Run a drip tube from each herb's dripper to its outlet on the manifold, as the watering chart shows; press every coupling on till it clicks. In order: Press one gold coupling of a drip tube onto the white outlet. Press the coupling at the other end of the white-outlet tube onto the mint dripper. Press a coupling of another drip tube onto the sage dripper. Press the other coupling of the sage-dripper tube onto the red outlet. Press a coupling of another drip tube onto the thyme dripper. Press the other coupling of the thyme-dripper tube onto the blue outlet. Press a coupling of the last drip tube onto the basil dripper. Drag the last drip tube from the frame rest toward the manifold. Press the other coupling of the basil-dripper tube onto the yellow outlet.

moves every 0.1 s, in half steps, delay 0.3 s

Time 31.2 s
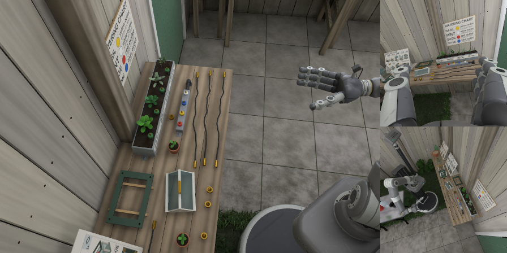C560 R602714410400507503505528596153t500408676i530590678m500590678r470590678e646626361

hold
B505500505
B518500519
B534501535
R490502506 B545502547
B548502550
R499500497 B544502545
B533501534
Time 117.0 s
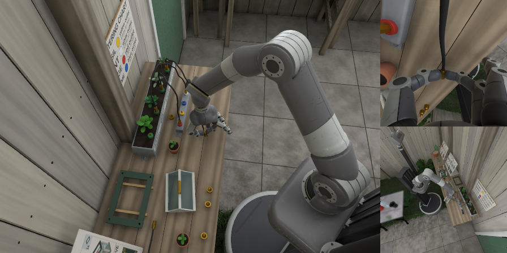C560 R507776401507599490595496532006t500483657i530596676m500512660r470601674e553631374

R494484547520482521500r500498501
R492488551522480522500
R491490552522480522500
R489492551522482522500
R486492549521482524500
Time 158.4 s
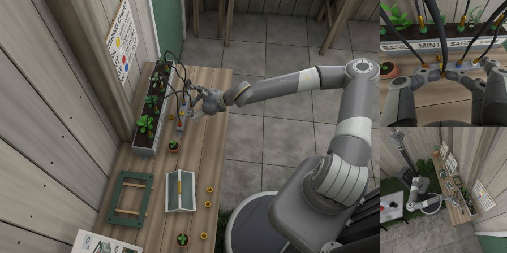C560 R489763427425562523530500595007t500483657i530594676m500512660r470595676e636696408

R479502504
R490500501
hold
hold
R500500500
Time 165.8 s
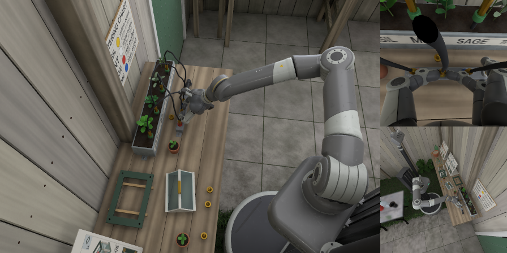C560 R482775429438577514520499598012t500480656i530594676m500515660r470604672e616686413

R525490493r500500499
R536482493t500502500i500514493m500501500r500510493
R549474491i500517491r500515490e550478485
R559468490t500498501i500513493m500506500r500514491e558474480
R563472490t500495501i500518488m500506500r500511492e562472476
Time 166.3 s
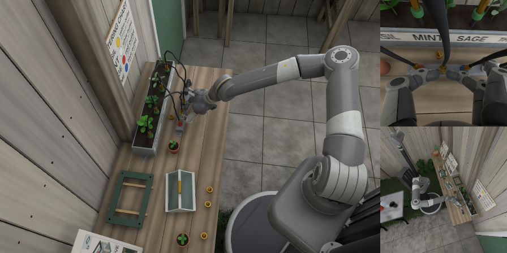C560 R485773428438577514520498598014t500479657i530595676m500516660r470603672e619684412

R565478486i500514489r500508494e560472472
R571480485t500497500i500512491m500503500e563472467
R576476483t500497500m500503500r500503497e571470460
R579476483t500490500i500503497m500511500e574474455
R577478482t500487502i500504496m500513501r500501499e570472450
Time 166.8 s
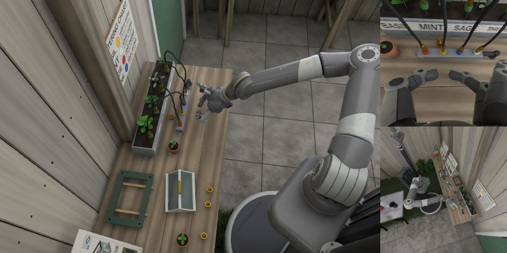C560 R504765424438577514521498598023t500476658i530620661m500522660r470624658e638675404

R572480483i500504496e563474450
R561482486e553482454
R544488491
R529492493
R513496498
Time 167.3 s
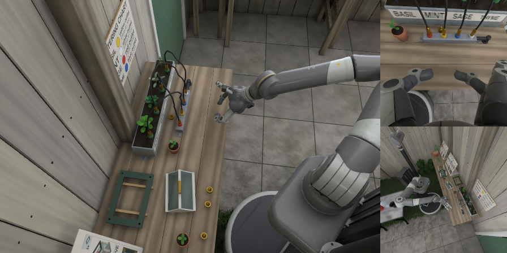C560 R523759420438577515521498598047t500464659i530620661m500534661r470625657e654669393

R503500499
hold
hold
hold
hold
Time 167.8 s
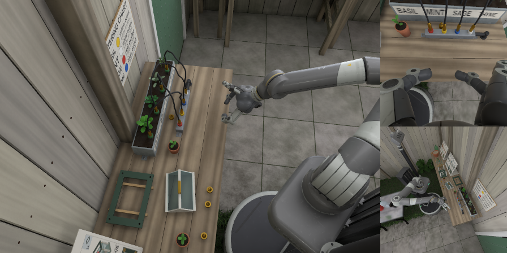C560 R528758419438577514520498598050t500462659i530621660m500535661r470625657e660667387

hold
hold
hold
hold
hold
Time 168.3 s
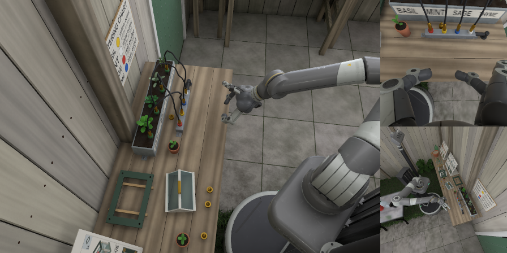C560 R528758419438577514520498598050t500462659i530621660m500535661r470625657e660667388

hold
hold
hold
hold
hold
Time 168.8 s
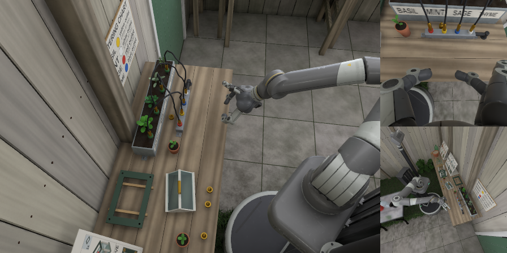C560 R528758419438577514520498598050t500462659i530621660m500535661r470625657e660667388

done
